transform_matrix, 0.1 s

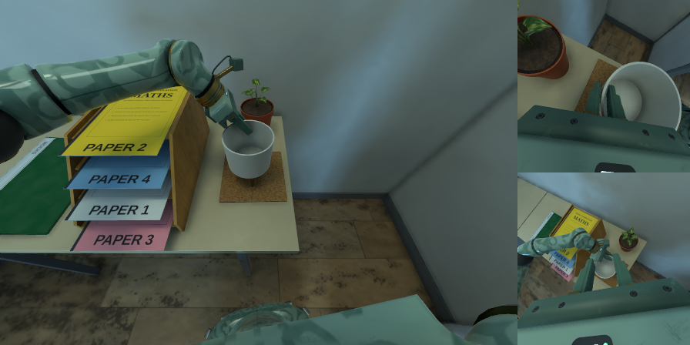R 528 -105 499, 53 39 -76, 57 -82 -3, 33. L 602 -46 143, 0 -58 -81, -100 -6 4, 13. Base. Head -10 53. Camera 209 -12 454, 60 -10 -80, -17 -99 0
right matrix: 0.633 0.568 0.526 0.528 0.415 -0.823 0.388 -0.105 0.653 -0.027 -0.757 0.499; gripper: 0.033
left matrix: 0.076 -0.997 0.001 0.602 -0.812 -0.063 -0.580 -0.046 0.578 0.043 -0.815 0.143; gripper: 0.013
base: 0.000 0.000 0.000
head: -0.169 0.921

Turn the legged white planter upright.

left matrix: 0.078 -0.997 0.000 0.602 -0.812 -0.063 -0.580 -0.046 0.578 0.045 -0.815 0.143; gripper: 0.028
